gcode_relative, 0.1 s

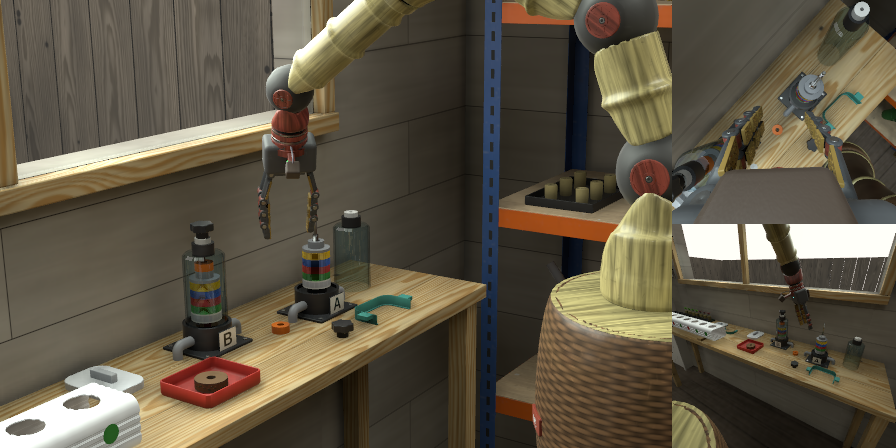R 589 -440 197, 6 -35 -93, -99 -17 0, 68. Base. Camera 465 1496 695, 2 -97 -25, -100 -1 -2

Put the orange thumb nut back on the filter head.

G91 G1 X2.9 Y4.5 Z-6.8 A1.2 B0.6 C8.7 S67.6
